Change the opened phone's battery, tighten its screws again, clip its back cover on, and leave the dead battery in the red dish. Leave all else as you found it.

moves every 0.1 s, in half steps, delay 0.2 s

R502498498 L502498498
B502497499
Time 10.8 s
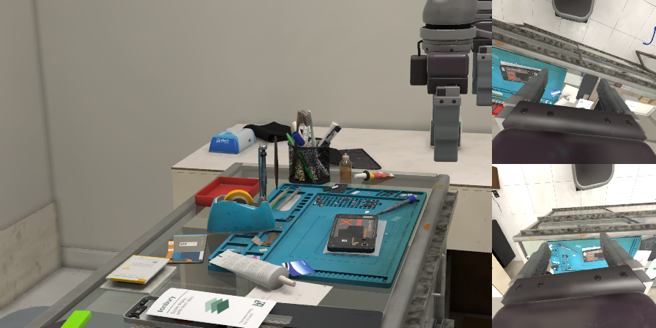C515 R596564585501600499480500402094e633450570 L563567513501600500480500402094e602457489

B507489496
B514479492
B521468489
B527459486
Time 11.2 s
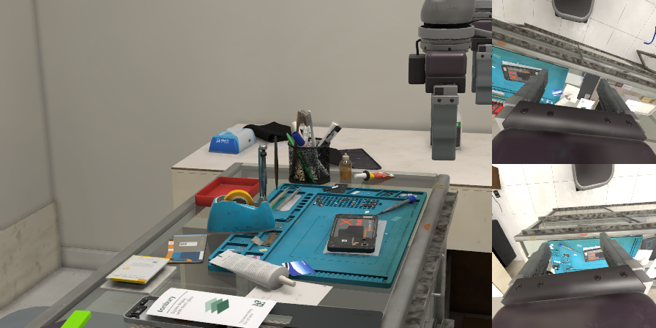C515 R596564588501600500479500402094e632450575 L562567517500600501479501402094e600457495

B531452483
B534447481
B536444480
B536444480
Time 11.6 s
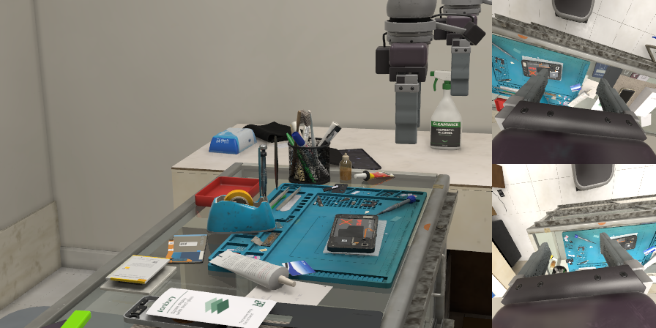C515 R591564615501600499474500403094e627450597 L554567545501600500474500403094e591457519

B534447481
B532450483
B528457485
B522466488
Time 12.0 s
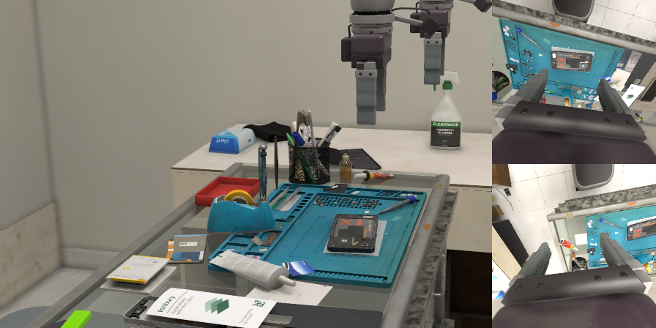C515 R588565644501600499469499405094e623450624 L547567577501600500469500405094e583457548

B516476491
B509487495
hold
hold
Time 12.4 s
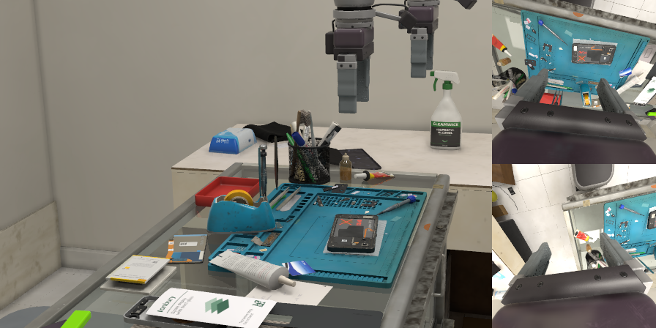C515 R586565659501600499466499406094e621450637 L544567593501600499466500406094e579457562

hold
hold
hold
hold
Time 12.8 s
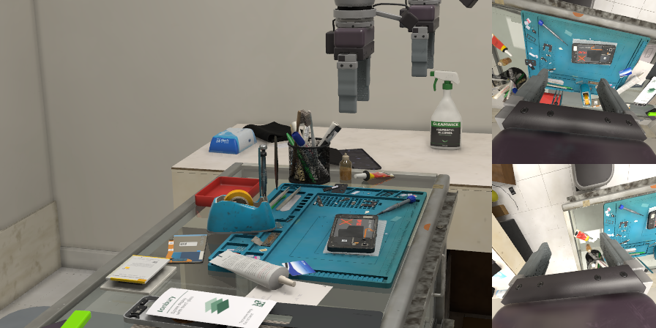C515 R587564657501600499466500406094e621450638 L544567591501600500466500406094e579457563

hold
hold
hold
hold
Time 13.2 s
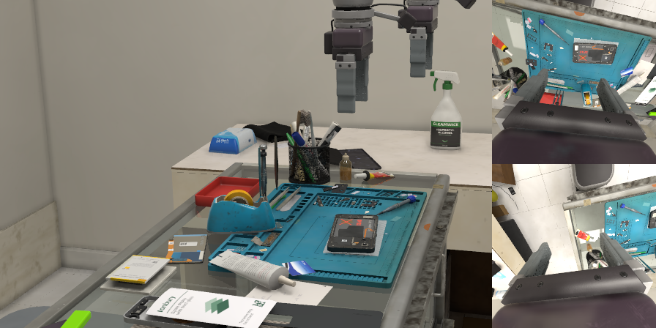C515 R586564658501600499466499406094e621450638 L544567592501600500466500406094e579457563

R492506483496488502500 L489502509500484500460
R480516464492474503500 L472508519500466500460
R466526440485456506500 L450514533500442500460
R454534419479444510500 L435518541500422502484
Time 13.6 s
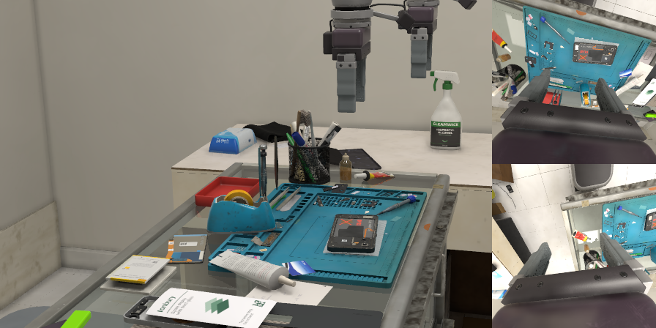C515 R584567653500600495478495403094e619451638 L540568594501600499482500402046e577459564

R449540408476436514500 L427520549500410502500
R450540406476434518500 L427520549502410502500
R450538404476432522500 L426520551502408502500
R450536406477434524500 L429520549502410502500
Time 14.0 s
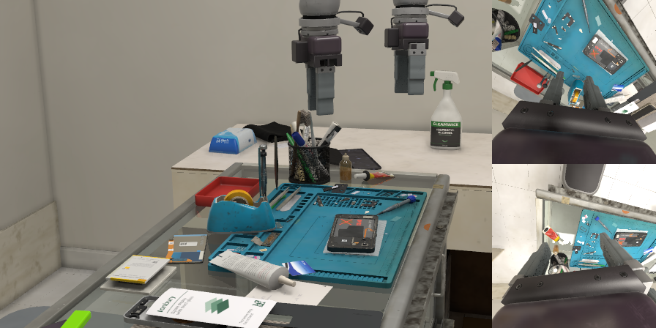C515 R574574637497598481518482403094e608457637 L526572604501600499537499407039e567470571

R453534413479440524500 L433518545502416502500
R458530421481448524500 L440516540502424502500
R470520443486462521500 L461512526502446504500
R482512462490476515500 L483506512502472504500
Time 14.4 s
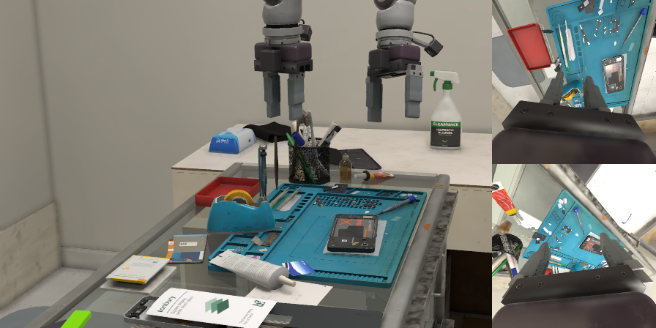C515 R564582620494593465560476424094e599466633 L512576614501600499583498445039e559484577

R494504479495488508500
R501500490498496504500
hold
R500498500
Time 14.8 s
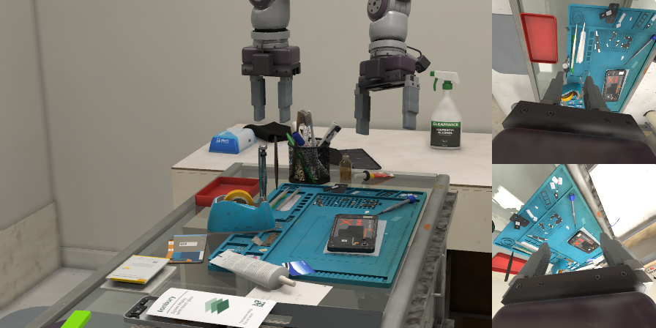C515 R561584615492591460570477432094e597469632 L510577615500600500590500455039e558487578

hold
hold
hold
L504496496
